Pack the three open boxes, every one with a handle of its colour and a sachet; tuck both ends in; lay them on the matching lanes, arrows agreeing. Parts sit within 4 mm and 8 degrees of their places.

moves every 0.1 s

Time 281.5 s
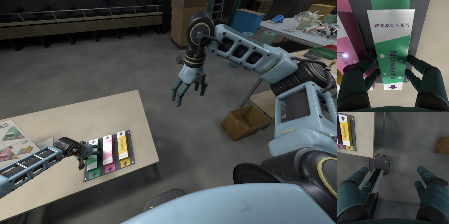C550 R521576336500600500586500551101t518442631i519559631m481559631r481442631e590546315 L387671310492598520405499468055t519535631i519463632m481464631r481536631e383575235 E480550

Lt500502500i500499500m500498500r500502500
hold
hold
L500488499
L498477498
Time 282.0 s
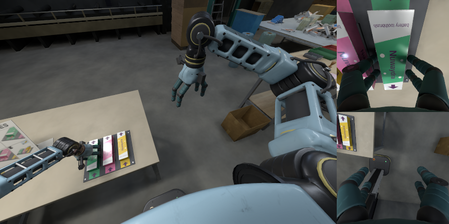C550 R521576336500600500586500551101t518442631i519559631m481559631r481442631e590546315 L387669310492598520405499468059t519537631i519462632m481463631r481537631e382575235 E480550

L491468496i500501500
L482466492
L470466485
L461464480
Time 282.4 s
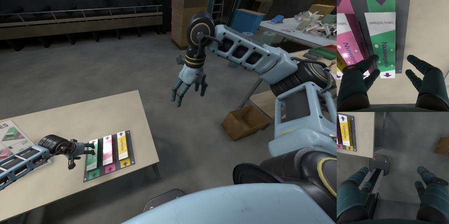C550 R521576336500600500586500551101t518442631i519559631m481559631r481442631e590546315 L381659307492598521405499468058t519537631i519463632m481463631r481537631e379570230 E480550

L459457474
L462450471
L469444471
L477444472
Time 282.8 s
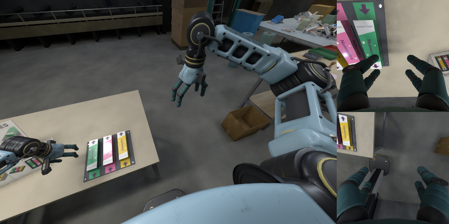C550 R521576336500600500586500551101t518442631i519559631m481559631r481442631e590546315 L370645299492597521405499468058t519537631i519463632m481463631r481537631e377563218 E480550

L485452478
L491464484
L495478491
hold
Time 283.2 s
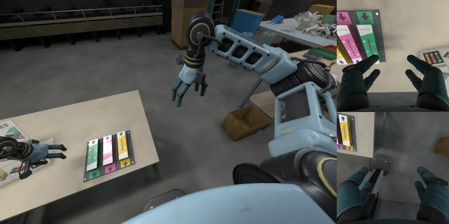C550 R521576336500600500586500551101t518442631i519559631m481559631r481442631e590546315 L366634295492597521405499468058t519537631i519463632m481463631r481537631e376558210 E480550

hold
hold
hold
hold
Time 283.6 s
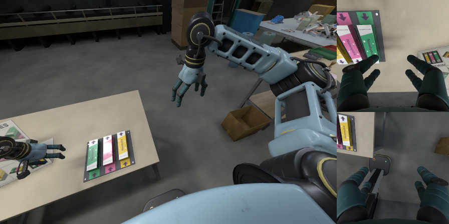C550 R521576336500600500586500551101t518442631i519559631m481559631r481442631e590546315 L366633294492598520405499468058t519537631i519463632m481463631r481537631e376558210 E480550

hold
hold
hold
hold
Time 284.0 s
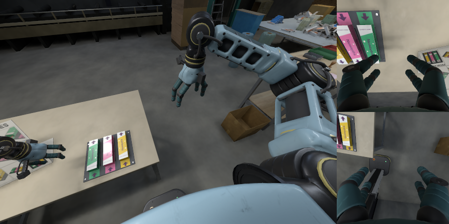C550 R521576336500600500586500551101t518442631i519559631m481559631r481442631e590546315 L366633295492598520405499468058t519537631i519463632m481463631r481537631e376558210 E480550

done
